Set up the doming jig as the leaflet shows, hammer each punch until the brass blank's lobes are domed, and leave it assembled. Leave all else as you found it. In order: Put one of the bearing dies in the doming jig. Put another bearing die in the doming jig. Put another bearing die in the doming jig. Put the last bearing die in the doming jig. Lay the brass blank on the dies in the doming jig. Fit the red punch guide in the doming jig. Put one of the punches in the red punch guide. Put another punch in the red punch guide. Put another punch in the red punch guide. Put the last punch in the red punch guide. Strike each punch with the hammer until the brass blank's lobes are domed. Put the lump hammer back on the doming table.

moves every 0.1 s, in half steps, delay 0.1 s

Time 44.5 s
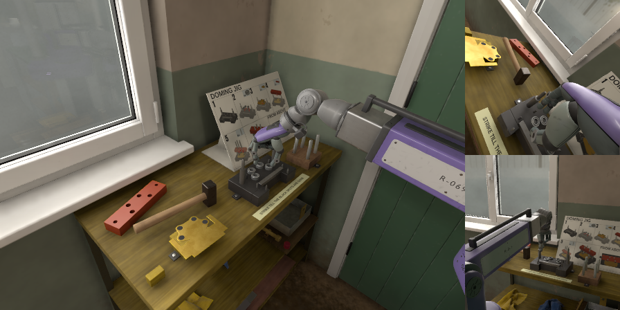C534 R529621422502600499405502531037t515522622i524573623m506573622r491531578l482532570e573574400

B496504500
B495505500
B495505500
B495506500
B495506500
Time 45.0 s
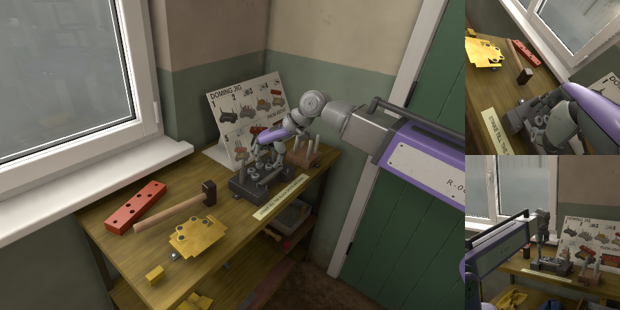C534 R530621420502600499405502531037t515522622i524573623m506573622r491531578l482532570e575574397

B494507500
B493507500
B493507500
R502498499 B493507500
B493508500
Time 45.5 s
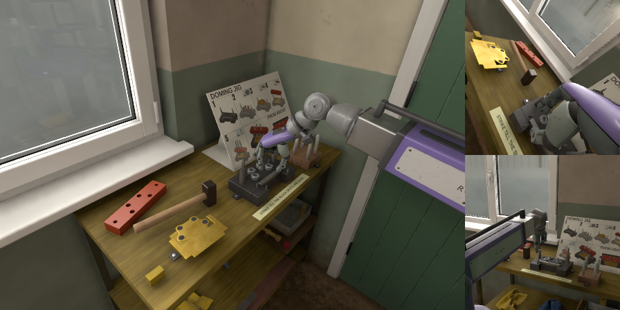C534 R532621415502600499405502531037t515522622i524573623m506573622r491531578l482532570e577574392

B493508500
B493508500
B493508500
B493508500
B493507500
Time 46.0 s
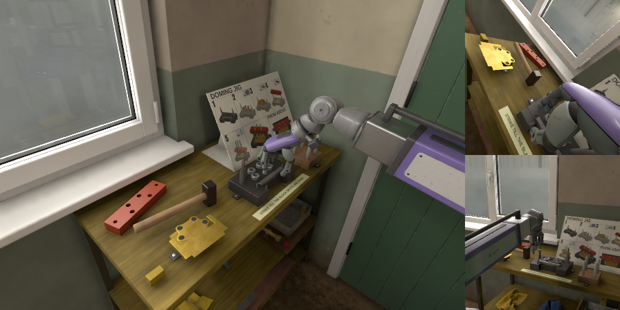C534 R535621409502600499405502531037t515522622i524573623m506573622r491531578l482532570e579574387

B492507500
B493507500
B493508499
B494507499
B494506500
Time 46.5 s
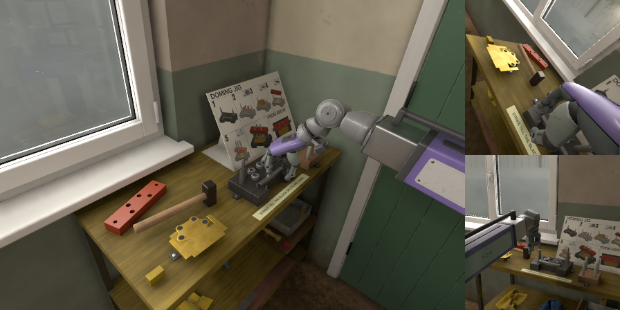C534 R537621405502600499405502531037t515522622i524573623m506573622r491531578l482532570e581574383

B495506501
B495506500
B495505500
B496504500
B497503500
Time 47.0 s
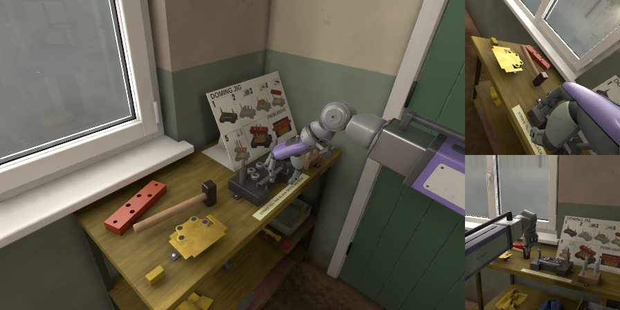C534 R539621401502600499405502531037t515522622i524573623m506573622r491531578l482532570e583574378

B497503500
B497502500
B498502500
hold
hold
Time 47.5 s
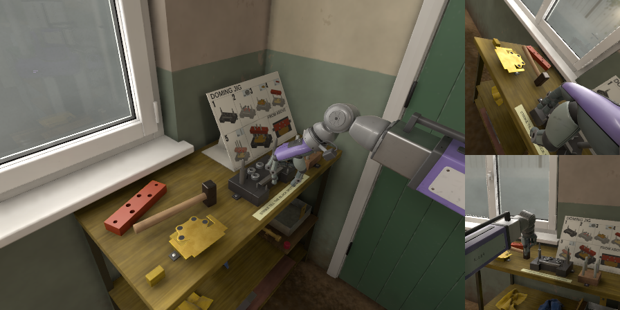C534 R540621399502600499405502531037t515522622i524573623m506573622r491531578l482532570e584574377

hold
hold
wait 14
R502496499i500498500
R502484499504502505500t500504500i500494500m500497501
R502470499509504511500t500505500i500493500m500496501
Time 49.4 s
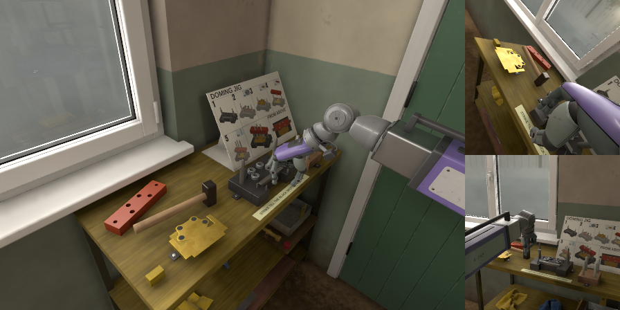C534 R540620399501600501405501531035t515522622i524571623m506572623r491531578l482532570e585573376

R502462495515506520500t500505500m500495500
R499464492520506526500t500505500m500495500
R480482484522506532500t501507498i500496499m500495498r500500499l501500499
R458500478521506535500t500501500i500500499m500499500l501500500
R439514478519504535500t499500500i500501500
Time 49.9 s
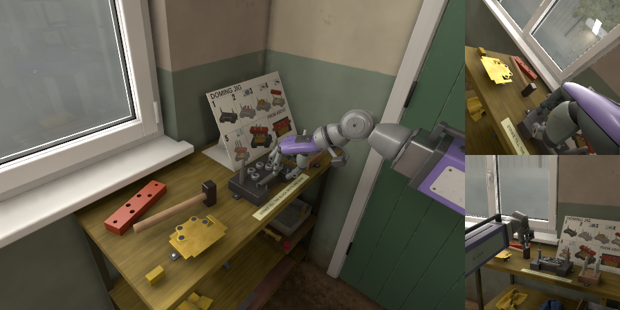C534 R535614397478596518410473534019t516531621i523564623m506565622r492531578l482532570e591576365

R427522481519504535500t499498501m500501501l500500501
R425530477518506533500
R428538469518506533500
R433542459517506536500
R440546450517508536500
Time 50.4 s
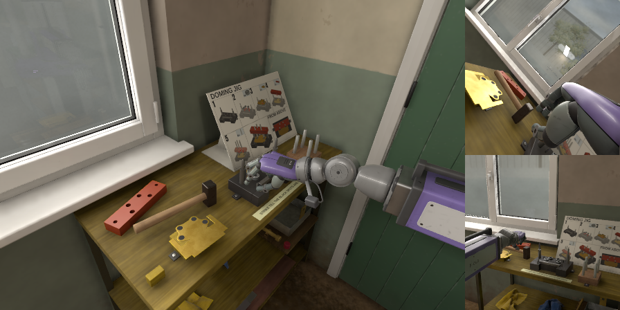C534 R515622390452580535425442531023t515529622i524566623m506566623r492531578l482532570e582595354

R454544441517508536500
R465542432517508536500
R478536427518510533500
R489532427518510533500
R494526433517510534500
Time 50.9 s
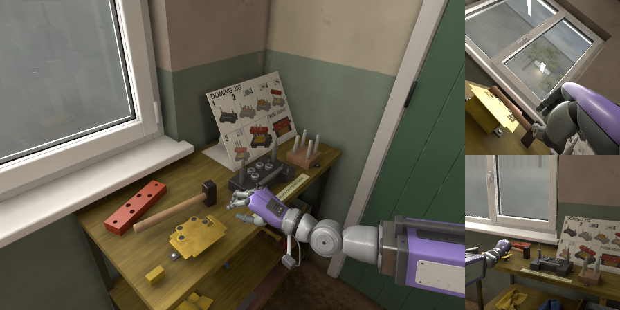C534 R506632374434555551450417525023t515529622i524566623m506566623r492531578l482532570e577619335

R490522441516510532500
R476528449518512532500
R465534458518512532500
R460536462516512532500
R464534467515512531500
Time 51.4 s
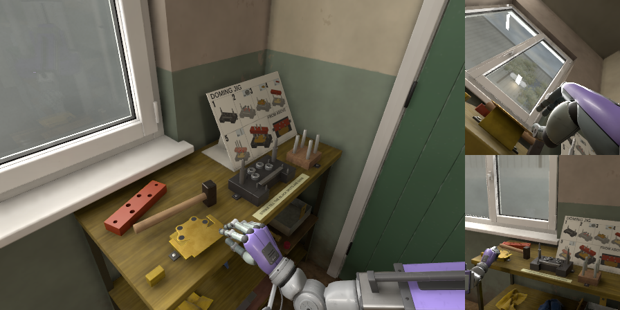C534 R500639361429525565479403514023t515529622i524566623m506566623r492531578l482532570e565641322

R472532475511510521500
R482528484505506513500
R491516493
R497504499
hold
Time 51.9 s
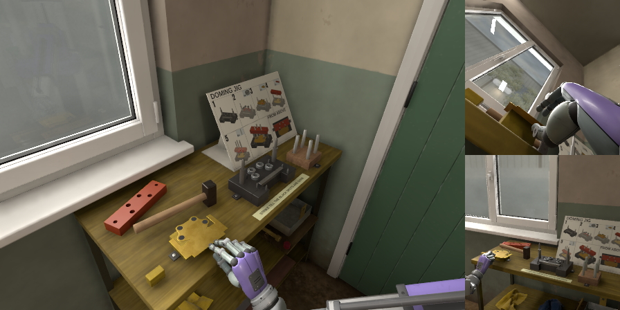C534 R495644357430514570490401510023t515529622i524566623m506566623r492531578l482532570e557652318

hold
R490496513
R479496526
R475498528
R479498522
R488498514
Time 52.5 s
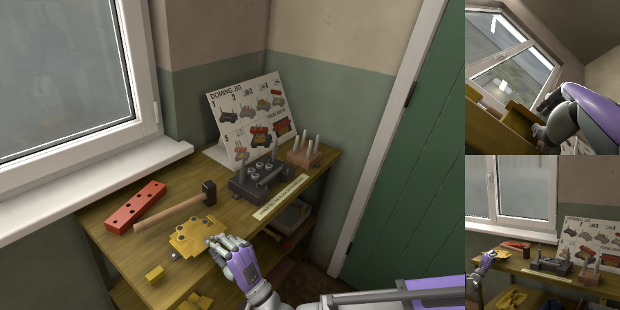C534 R491644361430514570490401510023t515529622i524566623m506566623r492531578l482532570e553652321

hold
hold
hold
Rt500504500i500496500m500496500
Rt500506500i500495500m500494500
Ri500494499
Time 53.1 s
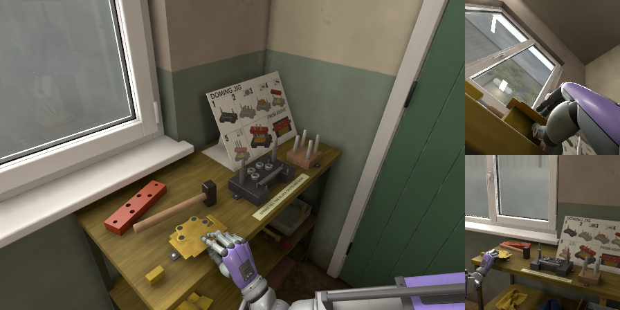C534 R490644362430514570490401510017t515532622i524563623m506563623r492531578l482532570e552652323

Rt500505500i500495499m500494500
Rt500504500m500494500
Rt500504500i500499500m500494500
Rt500504500m500494500
Rt500505500m500495500
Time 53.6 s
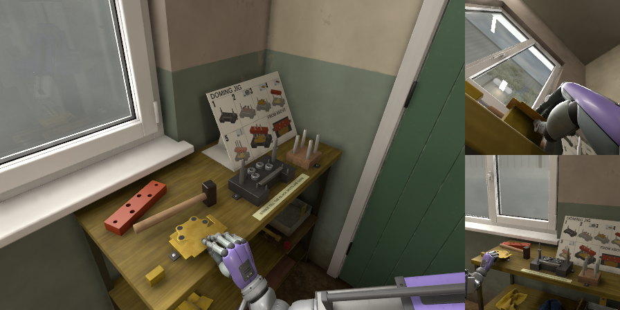C534 R490644362430514570490401510004t515538622i524559622m506555624r492531578l482532570e552652323

Rt500505500i500496499m500499499
Rt500500499
Rt500499499i500496499
Ri500497499
Ri500497499
